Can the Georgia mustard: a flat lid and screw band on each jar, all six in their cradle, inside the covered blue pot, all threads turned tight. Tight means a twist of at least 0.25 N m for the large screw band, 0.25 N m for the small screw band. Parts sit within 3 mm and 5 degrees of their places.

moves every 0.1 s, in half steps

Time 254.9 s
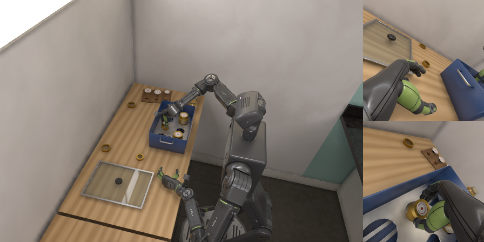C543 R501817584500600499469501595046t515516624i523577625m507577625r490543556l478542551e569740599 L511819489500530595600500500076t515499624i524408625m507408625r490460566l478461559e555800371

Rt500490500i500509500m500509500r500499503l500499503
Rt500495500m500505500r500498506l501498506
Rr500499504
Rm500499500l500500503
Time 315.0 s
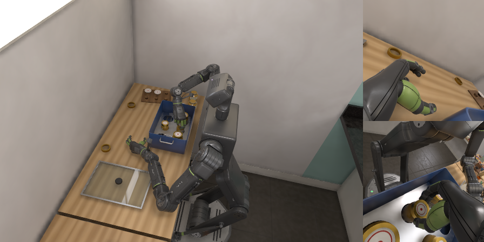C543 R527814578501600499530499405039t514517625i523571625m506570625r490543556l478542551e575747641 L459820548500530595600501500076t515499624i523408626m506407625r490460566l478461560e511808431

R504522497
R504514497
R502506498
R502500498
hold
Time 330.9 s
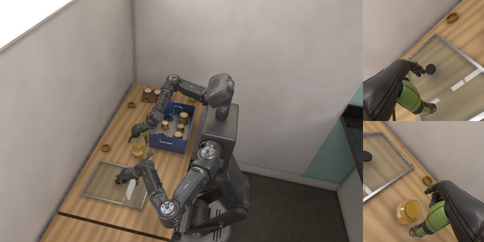C543 R463807530500600501400500496056t515500625i515598626m506544575r490540566l478539559e511749604 L458815464500600501596500471076t515499624i523408626m506407625r490460566l478461560e513755387

R507442533500504500500t500510491i500489494
R509434555498510500500t500509486i500489489
R512446581500516500500t500503494i500492489e544468554
R514466601500520500500t500503493i500496492e555480562
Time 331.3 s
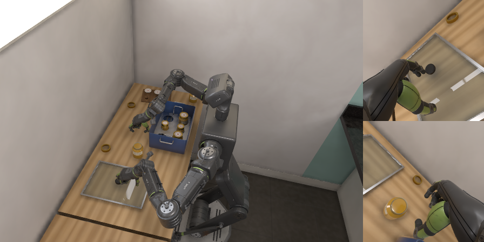C543 R464795541500600500400500502036t515512612i515583616m506544575r490540566l478539559e517743613 L458815464500600501596500471076t515499624i523408626m506407625r490460566l478461560e513755387

R514484609500524500500t500503496i500500501e562494563
R514498609500526500500t500506496i500497502m500500498r500500499l501500499e562502557
R514504607500526500500t499500500i500499500m500499500r500500501l501500500e563504551
R516508609500528500500t500502501i501496497m500500499r500500499e567506548
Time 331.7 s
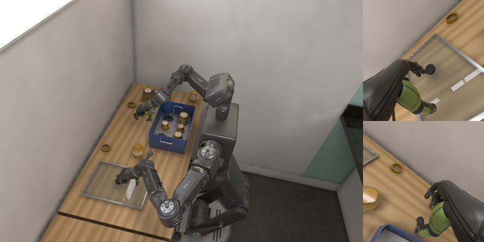C543 R467794564500600500402500521031t515516609i515580615m506544573r490540565l479539559e531742625 L458816465500600500596500471076t515499624i523408626m506407625r490460566l478461560e513754387

R516508609500528500500t500505500i501493497m500500497r500500497l500500498e568508543
R514508609500526500500t501510499i501490497e567508538
R514508609500526500500t501507499i501493499m500500497r500500497l501500497e561508529
R514510609502528500500t500503499i500498499m501500497r500500497l501501497e558506525
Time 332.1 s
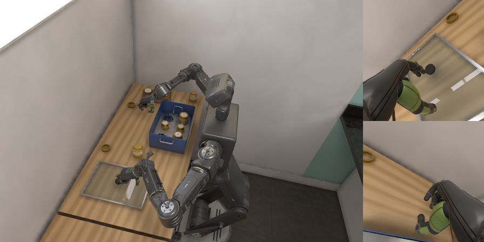C543 R470796588500600499408500540019t516523609i516571611m506544571r490540562l479539557e546744634 L459815465500600500596500471076t515499624i523408626m506407625r490460566l478461560e513755387

R513510607502528500500t500494498i500505496m500500503r500500502l500500502e555504521
R513508607500528500500t500490500i499509498m500500505r500500502l500500503
R515506607500526500500i499508500l500500504
R515508607500526500500r500500502l500500502
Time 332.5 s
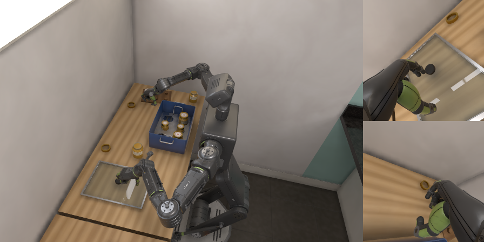C543 R472798611500600500418500558031t516515608i516579609m506544574r490540564l479539559e558745638 L458815465500600500596500471076t515499624i523408626m506407625r490460566l478461560e513755387

R514510607500528500500
R514510607500528500500
R514508607502526500500r500500501
R515508605502526500500e522500506
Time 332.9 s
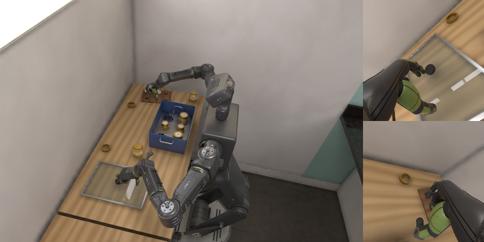C543 R475801634501600499431501573033t516514609i515580610m506544575r490540565l479539560e565747640 L459815465500600500596500471076t515499624i523408626m506407625r490460566l478461560e513755387

R515508605500528502500e515498503
R513508605500528502500e506500501
R514508607500526500500
R513512605502526500500
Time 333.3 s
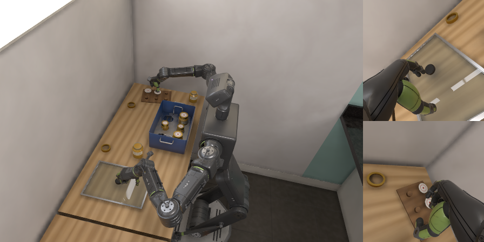C543 R477803658500600499447501585033t516514609i515580610m506544575r490540566l479539560e567747640 L459815465500600500596500471076t515499624i523408626m506407625r490460566l478461560e513755387

R513520604502526500500
R514530599502526502500
R512544591500522502500
R509556574500516502500e466512495
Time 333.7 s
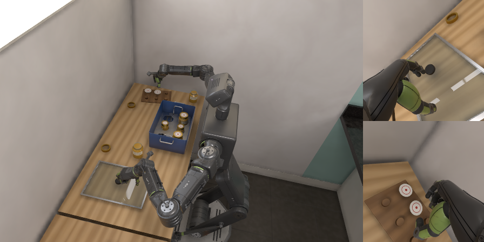C543 R480810680500600499464501593033t516514609i515580610m506544575r490540566l479539560e564749639 L459815465500600500596500471076t515499624i523408626m506407625r490460566l478461560e513755387

R506562550502510500500
R504558528502506500500
R502546512
R503530504
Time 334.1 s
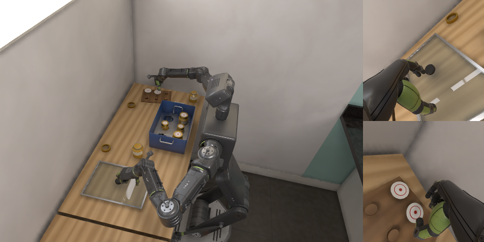C543 R481823688500600499469501595033t516514609i515580610m506544575r490540566l479539560e558753638 L458815465500600500596500471076t515499624i523408626m506407625r490460566l478461560e513755387

hold
hold
hold
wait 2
R499496496
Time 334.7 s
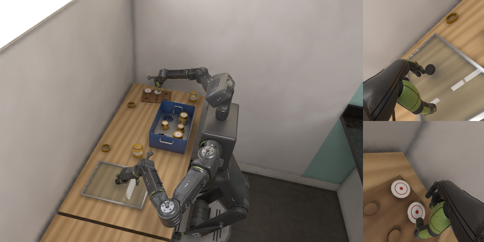C543 R481825688500600499469501595033t516514609i515580610m506544575r490540566l479539560e558753638 L459815465500600500596500471076t515499624i523408626m506407625r490460566l478461560e513755387

R499496494
hold
hold
R504498497
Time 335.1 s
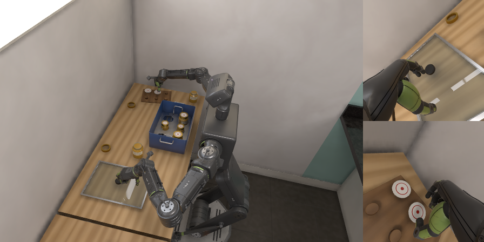C543 R481825687500600499469501595033t516514609i515580610m506544575r490540566l479539560e557753638 L459815465500600500596500471076t515499624i523408626m506407625r490460566l478461560e513755387

R507508496500502502500
R509520496
R509526496502502500500
R505528497
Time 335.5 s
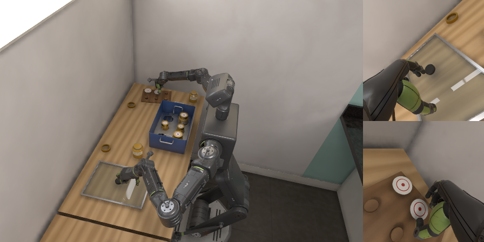C543 R482829687500600500470500595033t516514609i515580610m506544575r490540566l479539560e558755638 L459815465500600500596500471076t515499624i523408626m506407625r490460566l478461560e513755387

R504522497
R502516498
hold
hold
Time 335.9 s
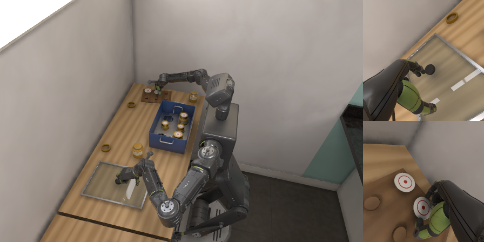C543 R482833687500600500470500595033t516514609i515580610m506544575r490540566l479539560e557756637 L459815465500600500596500471076t515499624i523408626m506407625r490460566l478461560e513755387

hold
R502498500
hold
R502498498500498500500
hold
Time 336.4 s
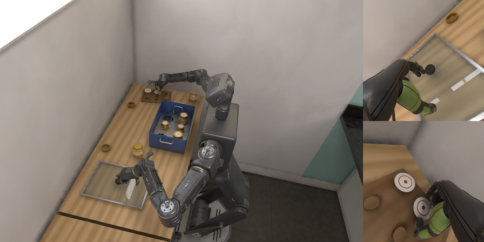C543 R482833687500600500469500595033t516514609i515580610m506544575r490540566l479539560e557756637 L459815465500600500596500471076t515499624i523408626m506407625r490460566l478461560e513755387

hold
hold
Rt501505498i501495498
hold
Ri501496498
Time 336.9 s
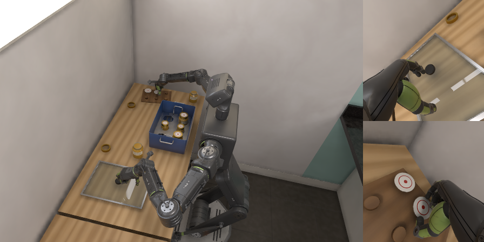C543 R482833687500600500469500595029t517516607i516577609m506544575r490540566l479539560e557756637 L459815465500600500596500471076t515499624i523408626m506407625r490460566l478461560e513755387

Rt499500500i500501500m500500499
Rt499503500i500498500m500500497r500501498l500500498
Rr500500497l501500497
Rt500504499i500496498m500500497
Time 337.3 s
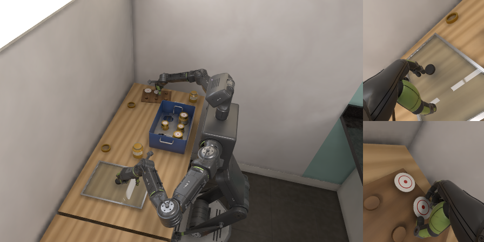C543 R482833687500600500469500595029t516517608i516577609m506544572r491540564l479539558e557756637 L459815465500600500596500471076t515499624i523408626m506407625r490460566l478461560e513755387

Rm500500497r500500497l501500497
Rm500500497r500500497
Rm500500497l500500498
Rm500500497r500500497l500500498
